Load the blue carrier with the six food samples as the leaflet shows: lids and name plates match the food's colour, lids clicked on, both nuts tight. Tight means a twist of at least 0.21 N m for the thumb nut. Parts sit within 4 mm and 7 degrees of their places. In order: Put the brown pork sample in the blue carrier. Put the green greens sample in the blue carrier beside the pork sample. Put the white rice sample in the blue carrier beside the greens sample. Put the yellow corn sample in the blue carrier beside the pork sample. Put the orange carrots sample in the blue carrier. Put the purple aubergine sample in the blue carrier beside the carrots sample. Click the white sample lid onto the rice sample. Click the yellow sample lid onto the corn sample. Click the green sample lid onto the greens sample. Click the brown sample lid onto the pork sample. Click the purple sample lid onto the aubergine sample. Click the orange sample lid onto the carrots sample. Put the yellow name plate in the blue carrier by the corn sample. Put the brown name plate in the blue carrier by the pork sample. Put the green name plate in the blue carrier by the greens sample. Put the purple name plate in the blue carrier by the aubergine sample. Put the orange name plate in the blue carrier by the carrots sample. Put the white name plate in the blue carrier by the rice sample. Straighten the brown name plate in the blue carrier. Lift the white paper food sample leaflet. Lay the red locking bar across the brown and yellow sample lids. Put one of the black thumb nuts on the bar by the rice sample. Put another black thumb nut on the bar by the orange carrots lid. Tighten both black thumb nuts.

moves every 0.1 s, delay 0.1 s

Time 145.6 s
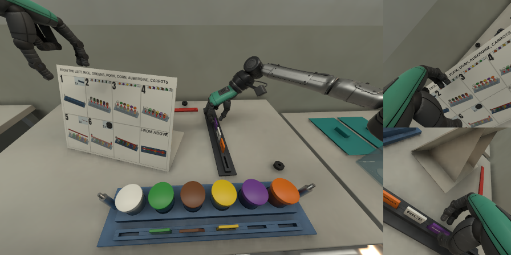C544 R526587351500600500400500493021t515528624i523564625m507565625r490541566l479539559e594532286 L428526326500600501477501403070t514496624i523411625m506411625r490460566l479461560e380535256 E498534

R500504499i500495500m500495500
Rt500503500i500495500m500495500
Ri500495500m500495500
Rt500503501i500494500m500495500
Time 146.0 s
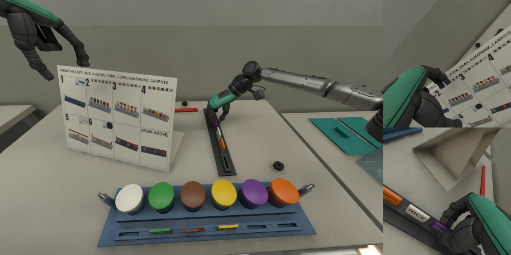C544 R527590351500600500400500493009t515533624i524557626m507557625r490541566l479539559e594533286 L428526326500600501477501403070t514496624i523411625m506411625r490460566l479461560e380535256 E498534

Rt500503501i500494500m500495500
R500497500t500504500m500495500
R500486500500499500500m500499500
R502472498500496500500t500508497i499496498m499498498
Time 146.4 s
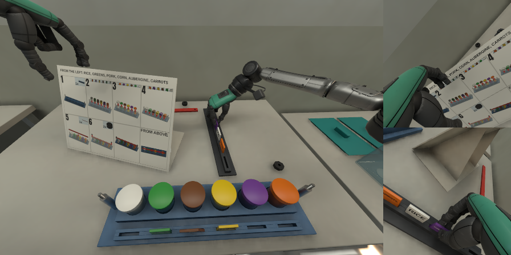C544 R527589351500600500400500493002t515535625i524552626m507552626r490541566l479539559e594532286 L428526326500600501477501403070t514496624i523411625m506411625r490460566l479461560e380535256 E498534

R509463489500488500500t501515495i498493497m499495497r500500497l500500497
R517461478500479500500t502518493i498491496m499492495l501500497e507486494
R524467467500474500500r500500497e513487490
R527473461500473500500t502517494m499491496r500500497l501501498e518491486
